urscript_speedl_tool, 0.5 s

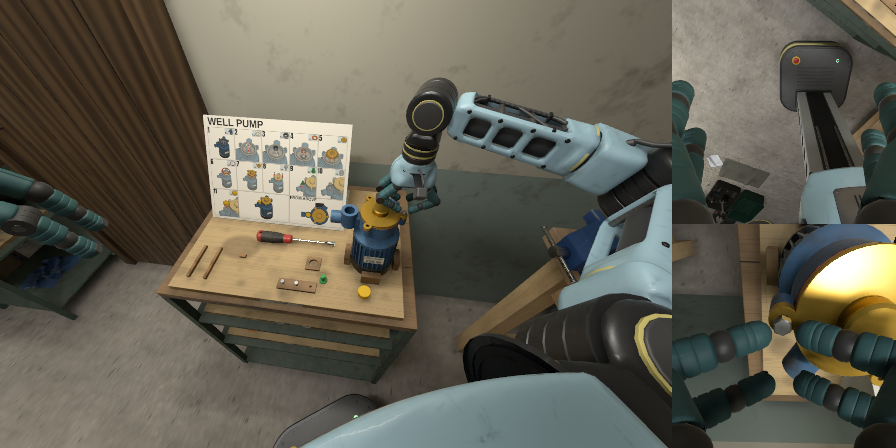R 148 382 380, 0 100 0, -100 0 9, 12, tips 19 -14 109, 19 14 109, -19 14 109, -19 -13 109. L -305 186 124, 0 100 0, 91 0 41, 112, tips 19 66 131, 19 -66 131, -19 -66 131, -19 66 131. Base. Head -24 49. Camera 1391, 0 75 66, 100 0 0

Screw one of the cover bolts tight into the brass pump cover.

speedl(in_tool([0.001, 0.000, 0.001, 0.00, 0.01, 0.00]), a=5) # right
rq_move(248) # right
set_thumb([0.000, 0.009, 0.000]) # right
set_index([0.000, -0.011, 0.000]) # right
set_middle([0.000, -0.010, 0.000]) # right
set_ring([0.000, 0.008, 0.000]) # right
speedl(in_tool([0.000, 0.000, 0.000, 0.00, 0.00, 0.00]), a=5) # left
rq_move(0) # left
set_thumb([0.000, 0.000, 0.000]) # left
set_index([0.000, 0.000, 0.000]) # left
set_middle([0.000, 0.000, 0.000]) # left
set_ring([0.000, 0.000, 0.000]) # left
set_base([0.000, 0.000, 0.000])
set_head([0.00, 0.00])
